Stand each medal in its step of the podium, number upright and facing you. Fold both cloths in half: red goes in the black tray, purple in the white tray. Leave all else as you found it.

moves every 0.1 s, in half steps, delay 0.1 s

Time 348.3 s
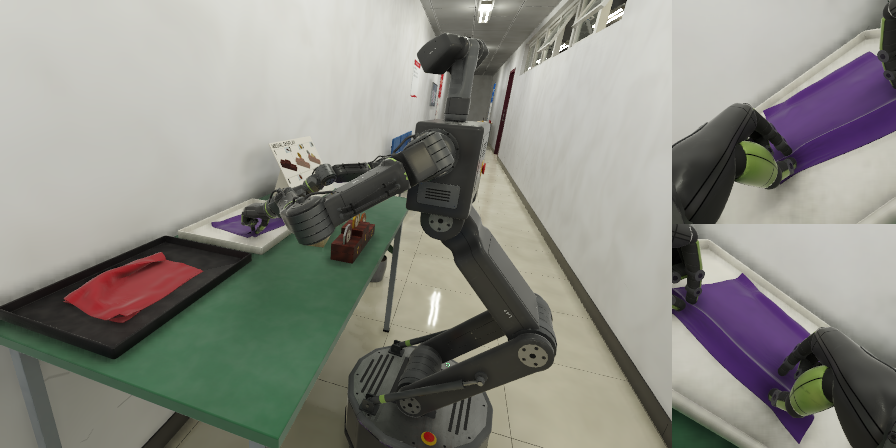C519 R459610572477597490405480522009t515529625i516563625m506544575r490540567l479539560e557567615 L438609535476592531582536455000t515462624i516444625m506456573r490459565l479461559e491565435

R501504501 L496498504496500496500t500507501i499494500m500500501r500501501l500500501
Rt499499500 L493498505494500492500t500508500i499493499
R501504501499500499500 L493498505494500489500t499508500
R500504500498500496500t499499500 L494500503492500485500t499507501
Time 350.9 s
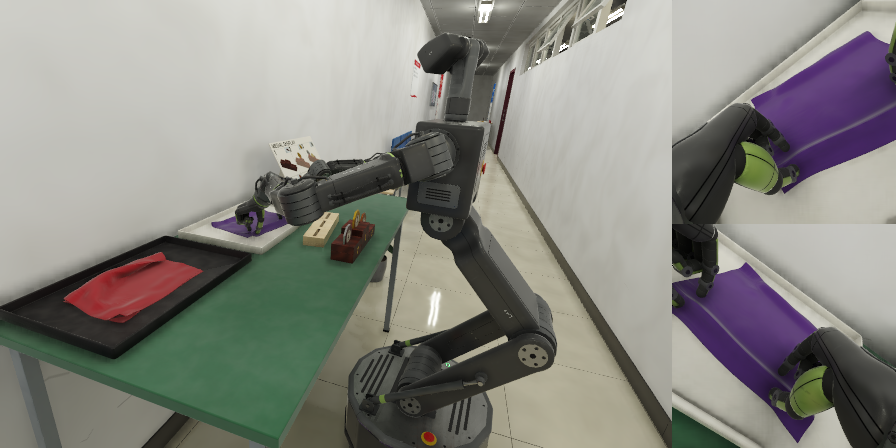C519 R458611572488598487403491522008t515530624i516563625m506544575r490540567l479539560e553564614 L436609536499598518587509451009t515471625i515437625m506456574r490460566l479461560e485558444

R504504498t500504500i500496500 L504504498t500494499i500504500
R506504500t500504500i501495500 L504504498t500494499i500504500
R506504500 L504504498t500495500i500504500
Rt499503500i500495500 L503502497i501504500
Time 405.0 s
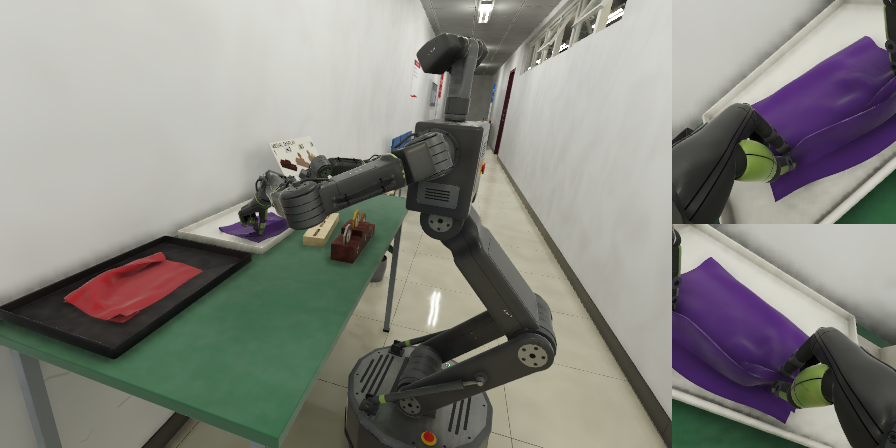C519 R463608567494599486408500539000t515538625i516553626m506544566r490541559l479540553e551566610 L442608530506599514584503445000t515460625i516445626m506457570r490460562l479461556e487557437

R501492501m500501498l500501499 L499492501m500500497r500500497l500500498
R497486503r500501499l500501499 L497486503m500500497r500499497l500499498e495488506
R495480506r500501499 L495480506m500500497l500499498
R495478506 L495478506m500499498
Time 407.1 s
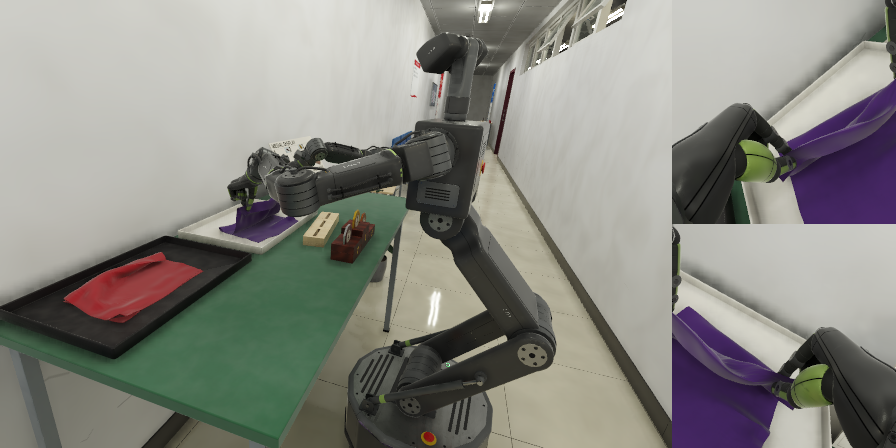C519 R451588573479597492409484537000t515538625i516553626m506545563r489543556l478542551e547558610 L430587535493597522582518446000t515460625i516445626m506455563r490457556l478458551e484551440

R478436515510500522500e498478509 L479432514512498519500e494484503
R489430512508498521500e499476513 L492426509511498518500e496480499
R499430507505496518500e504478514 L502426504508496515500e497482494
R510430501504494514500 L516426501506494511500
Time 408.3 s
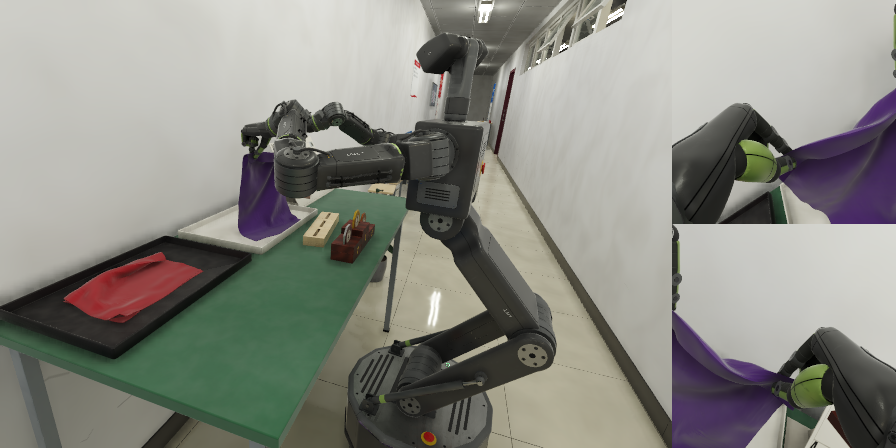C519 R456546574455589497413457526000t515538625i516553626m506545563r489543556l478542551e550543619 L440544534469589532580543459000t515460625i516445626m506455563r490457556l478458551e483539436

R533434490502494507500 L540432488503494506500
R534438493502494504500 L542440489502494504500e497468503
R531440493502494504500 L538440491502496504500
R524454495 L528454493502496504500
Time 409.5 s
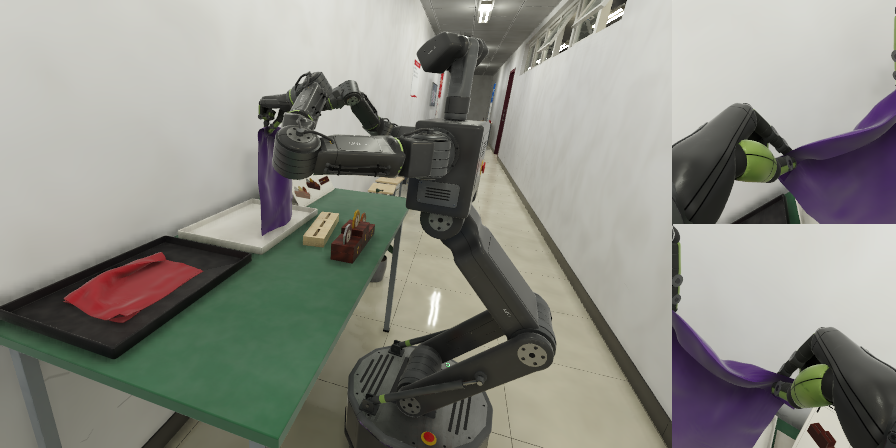C519 R465527571450587496415452520000t515538625i516553626m506545563r489543556l478542551e552533622 L451525531463587533580548464000t515460625i516445626m506455563r490457556l478458551e482529437

hold
hold
hold
hold
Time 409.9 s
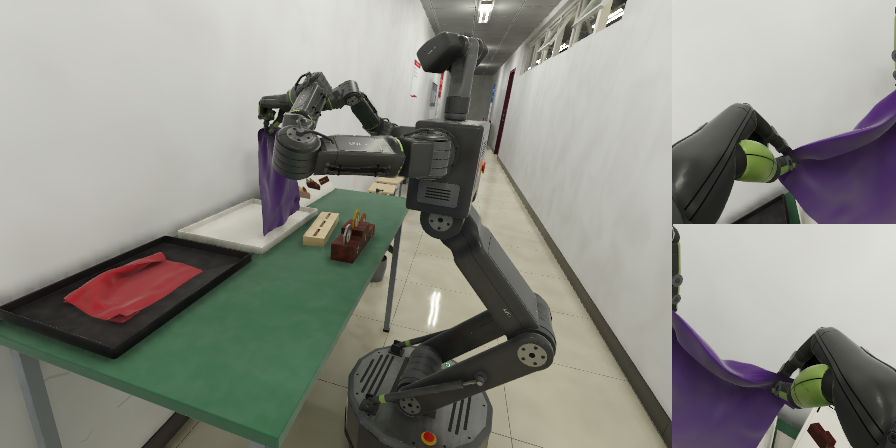C519 R465527571450587496415452520000t515538625i516553626m506545563r489543556l478542551e552533622 L451525531463587533580548464000t515460625i516445626m506455563r490457556l478458551e482529437

hold
hold
hold
hold
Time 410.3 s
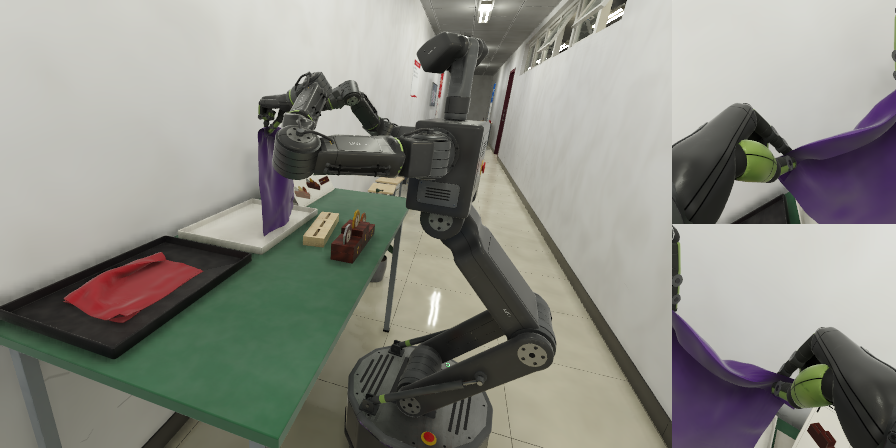C519 R465527571450587496415452520000t515538625i516553626m506545563r489543556l478542551e552533622 L451525531463587533580548464000t515460625i516445626m506455563r490457556l478458551e482529437

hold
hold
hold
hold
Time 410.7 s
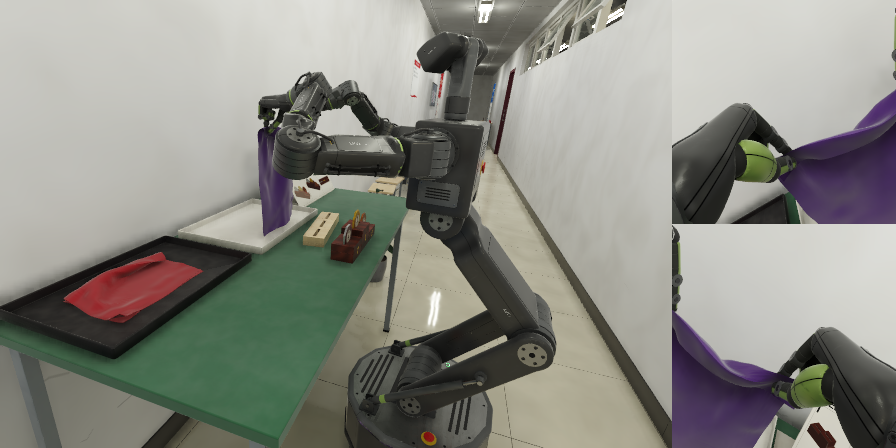C519 R465527571450587496415452520000t515538625i516553626m506545563r489543556l478542551e552533622 L451525531463587533580548464000t515460625i516445626m506455563r490457556l478458551e482529437

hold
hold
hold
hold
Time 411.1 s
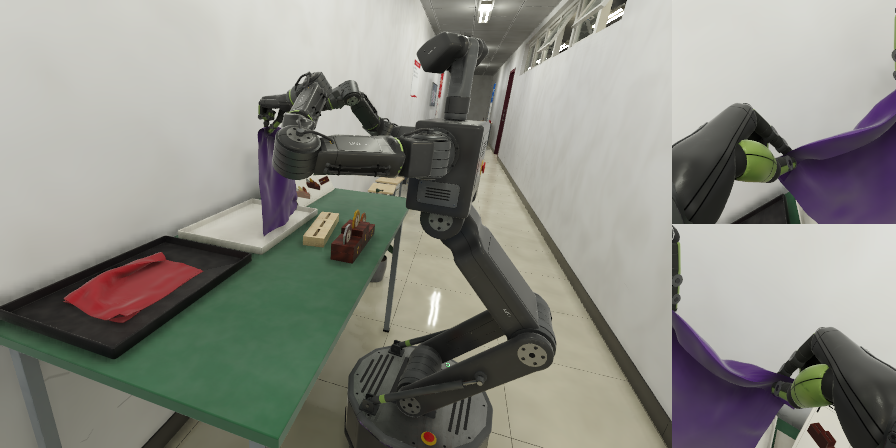C519 R465527571450587496415452520000t515538625i516553626m506545563r489543556l478542551e552533622 L451525531463587533580548464000t515460625i516445626m506455563r490457556l478458551e482529437

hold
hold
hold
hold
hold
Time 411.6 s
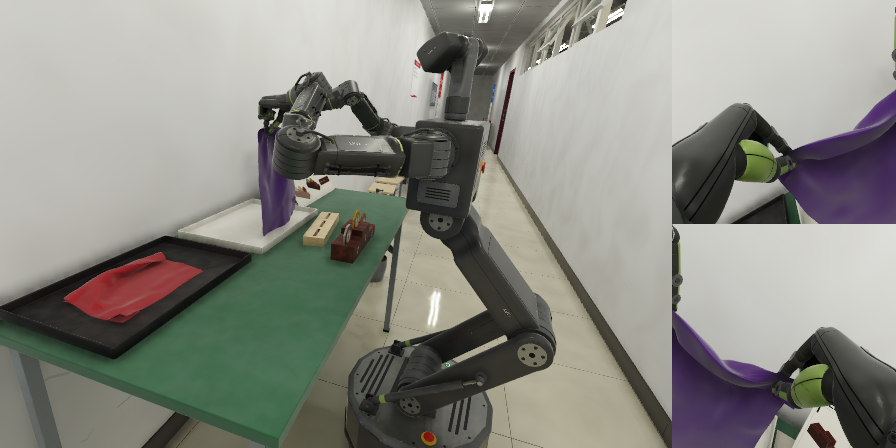C519 R465527571450587496415452520000t515538625i516553626m506545563r489543556l478542551e552533622 L451525531463587533580548464000t515460625i516445626m506455563r490457556l478458551e482529437

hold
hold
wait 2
R511492497 L511488497
R522486493 L522478493
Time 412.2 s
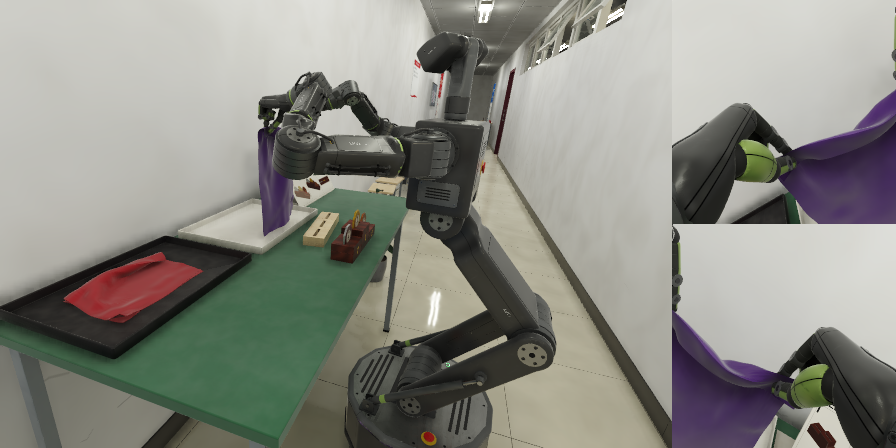C519 R465527571450587496415452520000t515538625i516553626m506545563r489543556l478542551e552533622 L451525531463587533580548464000t515460625i516445626m506455563r490457556l478458551e482529437

R536482490501500499500 L535468488
R543482485 L543464488500498500500
R549484482 L549472485
R552490482 L550488483
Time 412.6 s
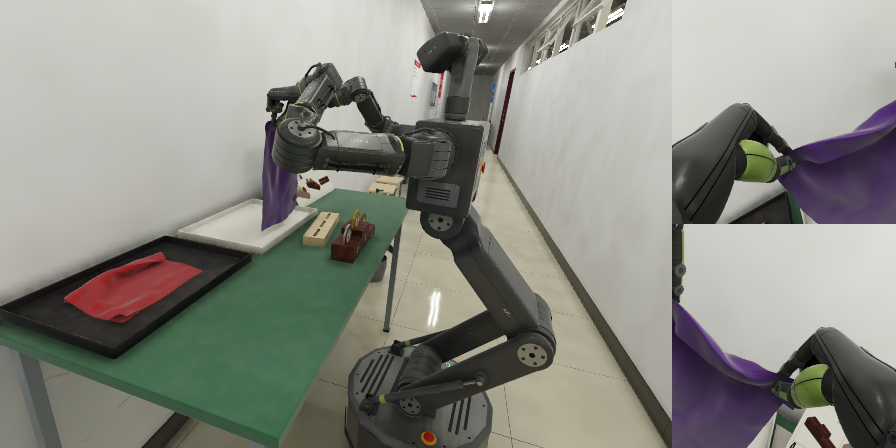C519 R473523569451587496414452520000t515538625i516553626m506545563r489543556l478542551e553531623 L458519528462587533580548465000t515460625i516445626m506455563r490457556l478458551e482526437

R553500483 L552498482
R549510485 L549506485
R531526490 L532524491
R508538497 L510538498500500500500
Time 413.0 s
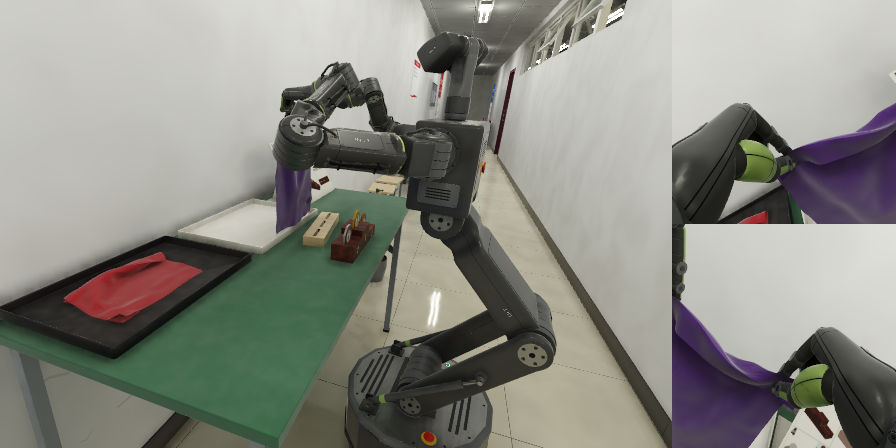C519 R483524565450587496415452520000t515538625i516553626m506545563r489543556l478542551e554531624 L468519525462587533580548465000t515460625i516445626m506455563r490457556l478458551e483524436

R483540506 L483540506e505518486
R467532513e506518503 L465532512e504520490
R460528515 L460526515e500520497
R461524516 L462526515
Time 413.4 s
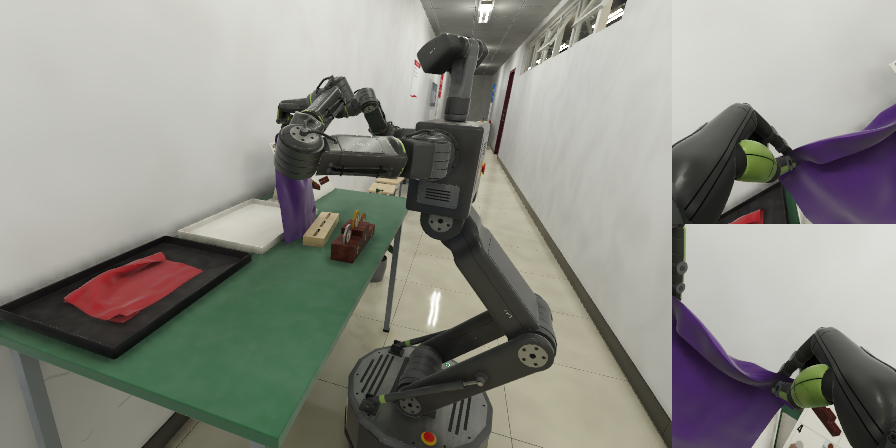C519 R478533567451587496414452520000t515538625i516553626m506545563r489543556l478542551e556536625 L464528526462587533581548465000t515460625i516445626m506455563r490457556l478458551e484528433

R462530515500500500500 L462532515
R465534514 L464534513499500499500
R467536513499500499500 L467536513
R468538511500500497500 L469538513499500499500
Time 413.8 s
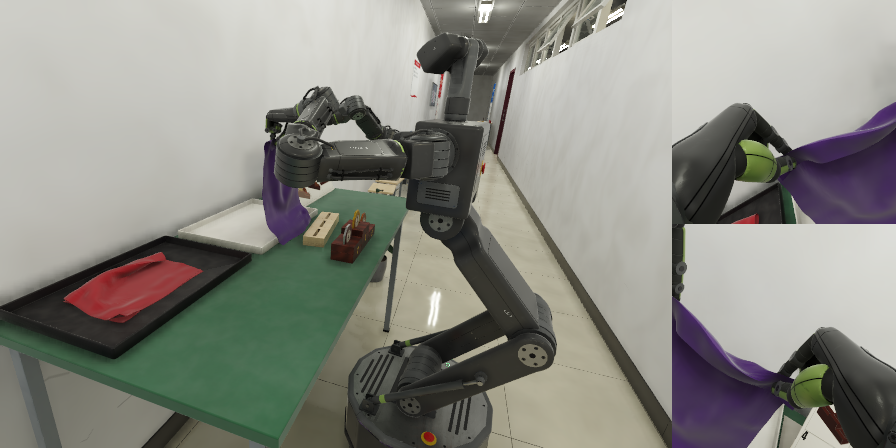C519 R470540570451587496414453520000t515538625i516553626m506545563r489543556l478542551e555540624 L455535529463587532581547465000t515460625i516445626m506455563r490457556l478458551e483533434

R468540511 L471540511
R469540513499500499500 L471538511500500497500
R471538511499500499500 L471540511
R469538513 L469538513
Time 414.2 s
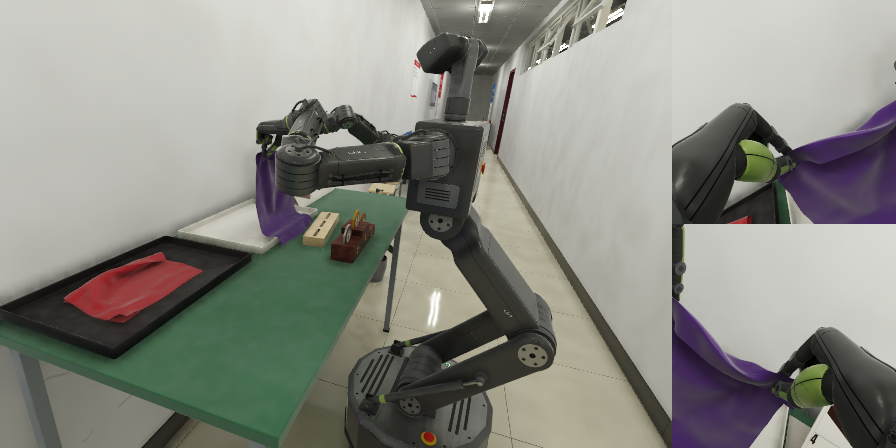C519 R463549572453588496413455520000t515538625i516553626m506545563r489543556l478542551e555545623 L448544532465588531582545464000t515460625i516445626m506455563r490457556l478458551e483537434

R469538513500500497500 L469538513499500499500
R469538513 L471538511
R468536511499500499500e494510492 L468538511499500499500
R469538513499500499500 L468538511500500497500
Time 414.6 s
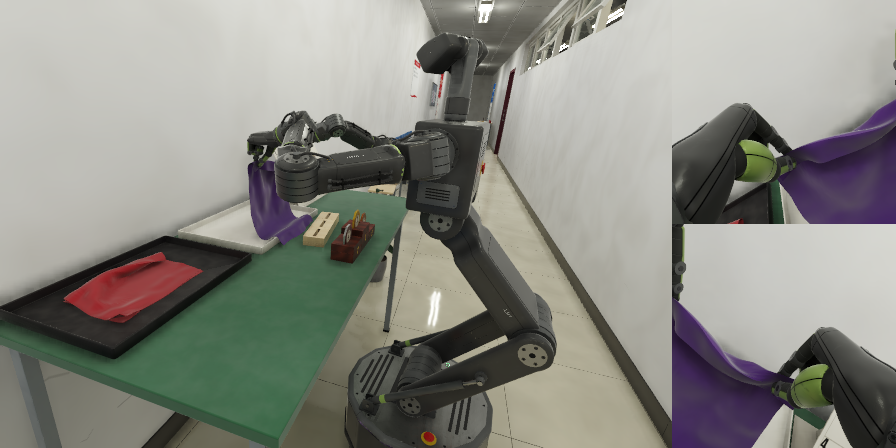C519 R455558575455589496412457520000t515538625i516553626m506545563r489543556l478542551e554549621 L441553534466589530582544464000t515460625i516445626m506455563r490457556l478458551e483542436

R468536514 L468536511500500497500e498510511
R467536513500500497500 L468538511e498510511
R467536513 L467536513499500499500
R467536513500500497500 L469538513
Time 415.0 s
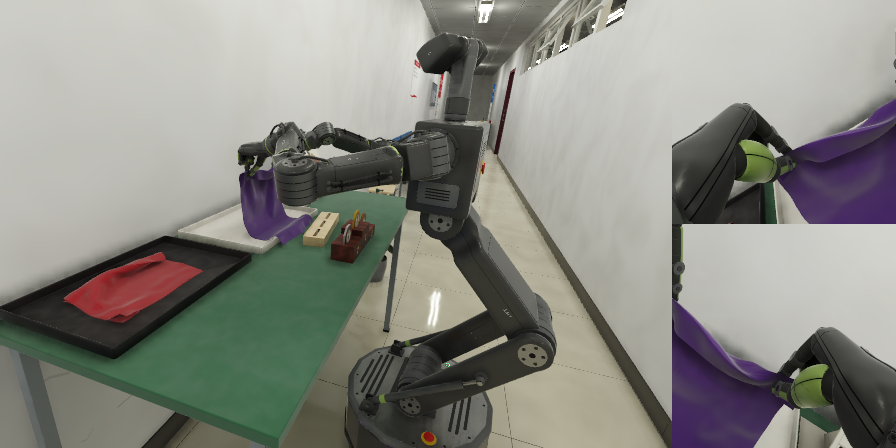C519 R448566578457590495411459520000t515538625i516553626m506545563r489543556l478542551e552551619 L433562537468590530583542464000t515460625i516445626m506455563r490457556l478458551e483544438

R467536513 L469536513500500497500
R469534513499502499500 L468534511500500497500
R476528511499502499500 L474526511499500499500
R482520508 L482520508
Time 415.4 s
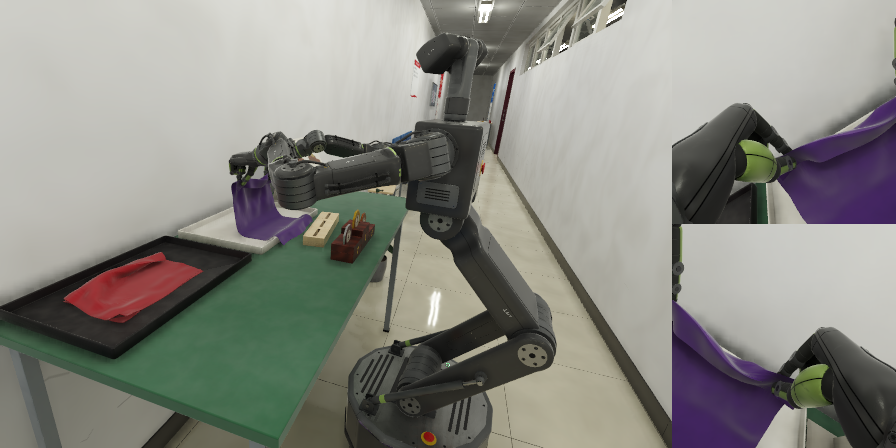C519 R440575580459591495410461521000t515538625i516553626m506545563r489543556l478542551e549554615 L426570540470591529584540463000t515460625i516445626m506455563r490457556l478458551e482548442

R492508503500500500500 L493510505
hold
R503496500
L503496500
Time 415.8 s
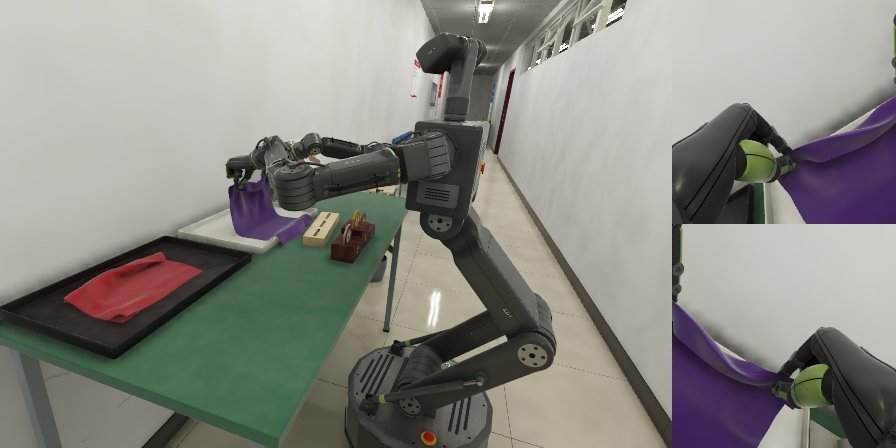C519 R438577581459591495410461521000t515538625i516553626m506545563r489543556l478542551e548554613 L424572540470591529584539463000t515460625i516445626m506455563r490457556l478458551e482549444

hold
hold
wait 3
R493504505499496499500 L497502503500496497500
R485510508498494496500 L494510503500494494500
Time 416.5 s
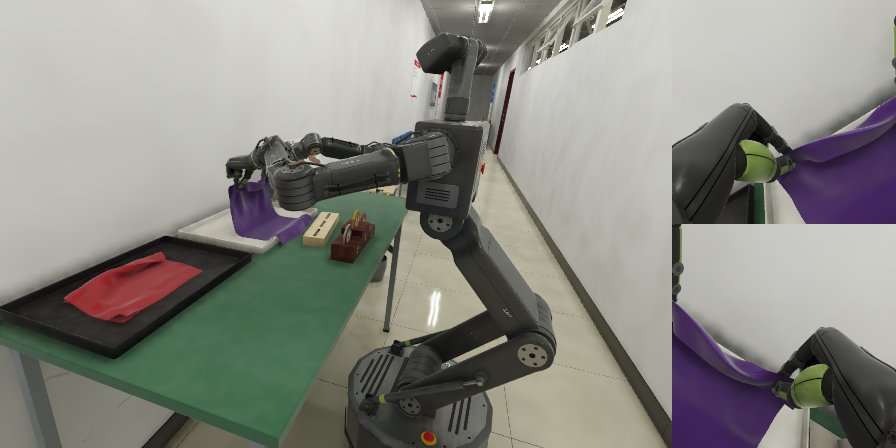C519 R438577581459591495410461521000t515538625i516553626m506545563r489543556l478542551e548555613 L424572540470591529584540463000t515460625i516445626m506455563r490457556l478458551e482549444

R492518506498494493500 L501520501497494492500
R507522498498494490500 L515528495497494489500
R520524493498494487500 L525528490497494489500
R527522492498496487500e503496506 L531524487494496489500
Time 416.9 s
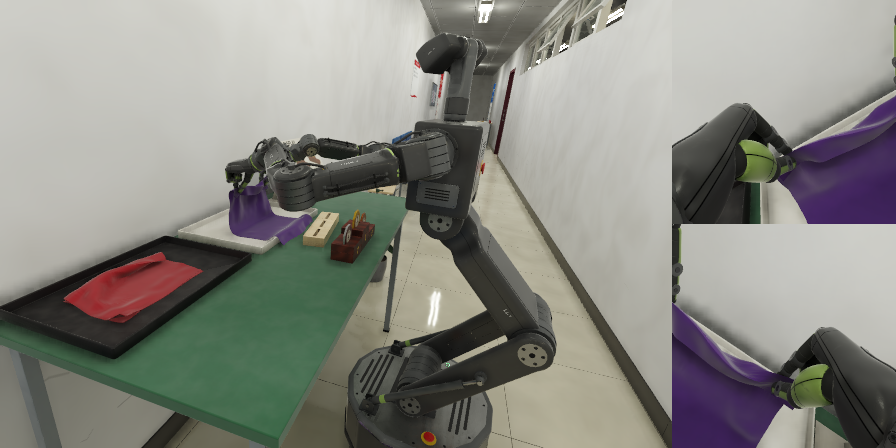C519 R437581581464593491408466518000t515538625i516553626m506545563r489543556l478542551e547554612 L424577540475593526588534466000t515460625i516445626m506455563r490457556l478458551e482550446

R528522490498498490500 L532524489494498489500
R528522490498498490500 L533526490497498489500
R528524490498496487500 L532528489497496489500e503502494
R525522490498496487500 L531526490497496489500
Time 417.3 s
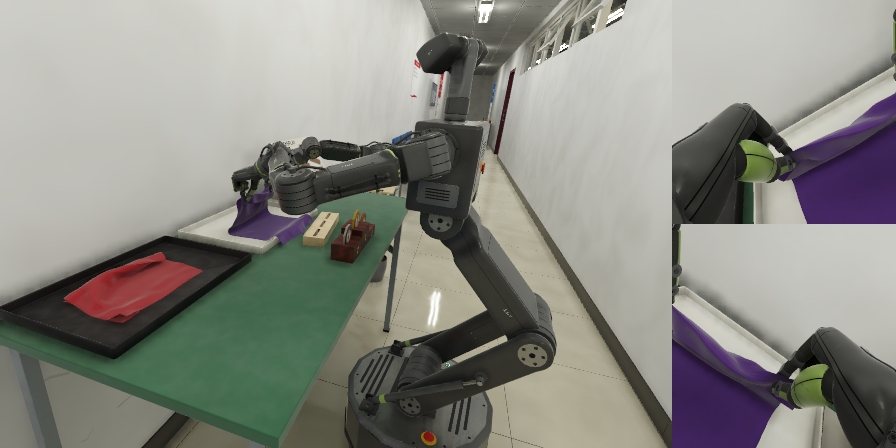C519 R442586579473596489405474516000t515538625i516553626m506545563r489543556l478542551e548554614 L431583538482596523591525468000t515460625i516445626m506455563r490457556l478458551e483552444

R526524489498498487500 L531526490497496489500
R528524490498498490500 L531528490497498489500
R527522492498496490500 L531528490495498490500
R525522493498496490500 L531526490495498490500
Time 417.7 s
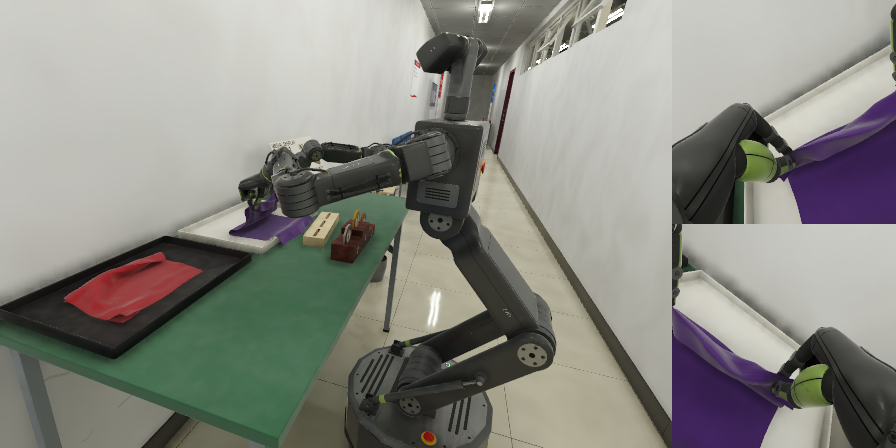C519 R448592577481597488402483514000t515538625i516553626m506545563r489543556l478542551e550556614 L437589535489597520594517470000t515460625i516445626m506455563r490457556l478458551e484553443

R521520492500498492500 L527522492497498492500
R517516494498498493500 L520518493498498493500
L511508497
R506500500 L506500500
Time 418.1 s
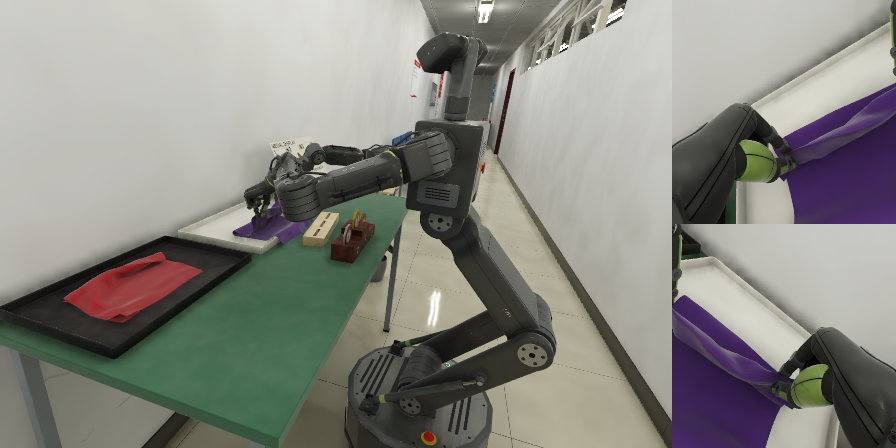C519 R452597575488598486401489512000t515538625i516553626m506545563r489543556l478542551e551557615 L443595533495598518595510471000t515460625i516445626m506455563r490457556l478458551e484555442

hold
hold
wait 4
R508496497501502499500 L508496497
R517496494 L515496495
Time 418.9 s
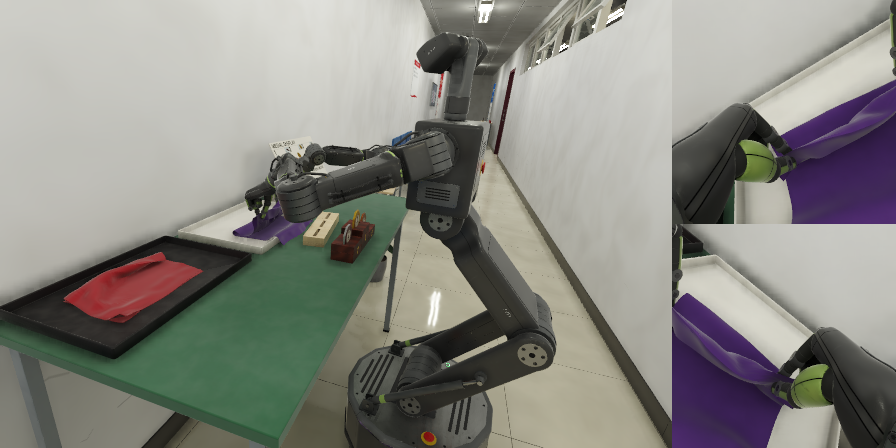C519 R453597575488598486401490512000t515538625i516553626m506545563r489543556l478542551e551557615 L443595533495598517595510471000t515460625i516445626m506455563r490457556l478458551e484555441

R524494492 L521496492499502499500
R525496493500502500500 L522496493
R525494493 L522494493
R524494492500502497500 L522494493499502499500
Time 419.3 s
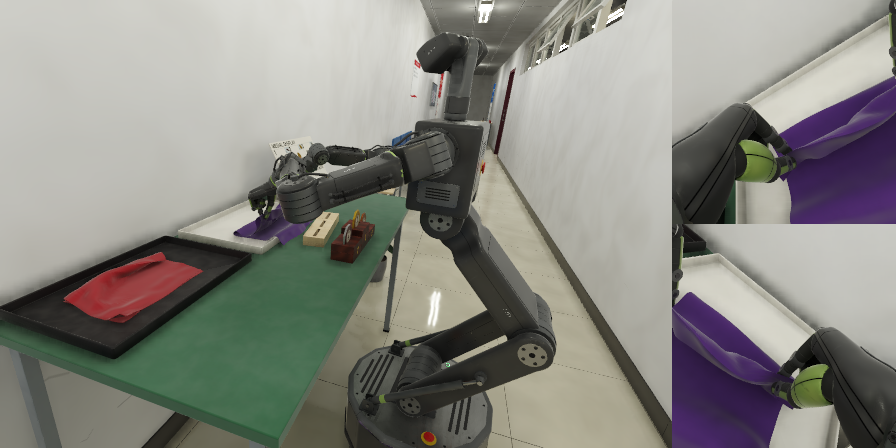C519 R457597574489598487401491513000t515538625i516553626m506545563r489543556l478542551e553558616 L446595532496598517595509470000t515460625i516445626m506455563r490457556l478458551e485555440

R521494492 L520496493
R520494493 L518496495
L511496497
R506498500
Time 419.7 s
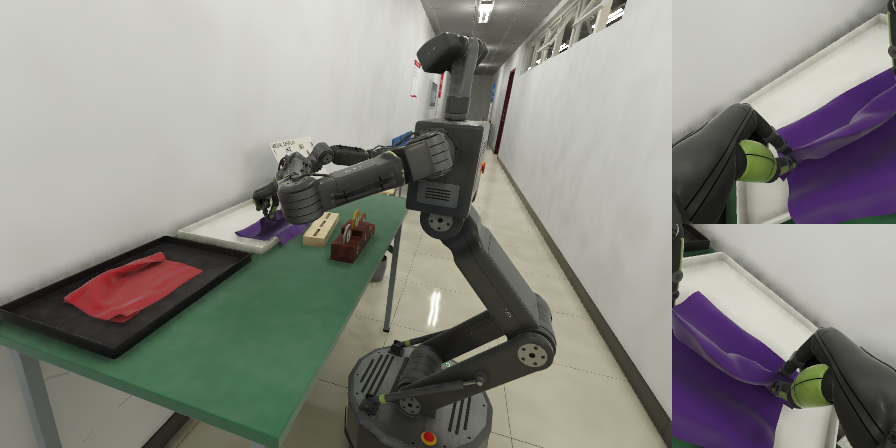C519 R461596572490599487401492514000t515538625i516553626m506545563r489543556l478542551e554558618 L450594530497599516595508469000t515460625i516445626m506455563r490457556l478458551e486555438

hold
hold
hold
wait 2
R492494503500498500500 L497494503500498500500
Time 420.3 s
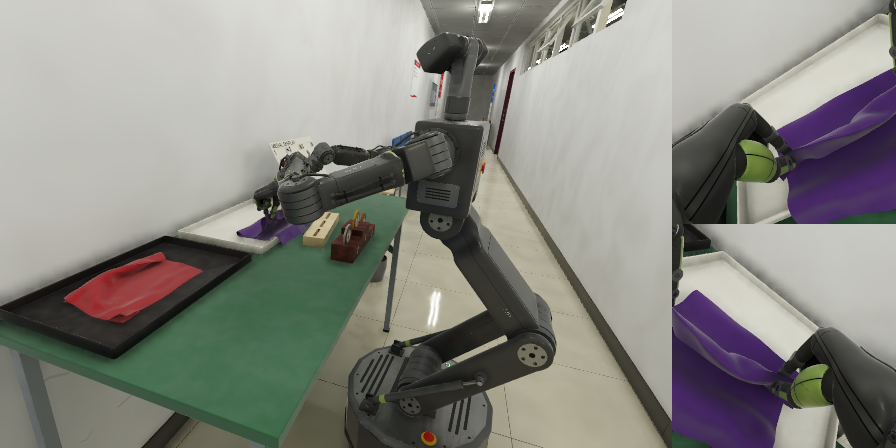C519 R462596572490599487401492514000t515538625i516553626m506545563r489543556l478542551e555558618 L451594530497599516595508469000t515460625i516445626m506455563r490457556l478458551e486555438

R480490507500494500500 L490490505500494500500
R473490508500490500500e484482494 L489490506500492500500
R473492508500490500500 L489494506500492500500
R492504503499496499500 L497502503501496499500
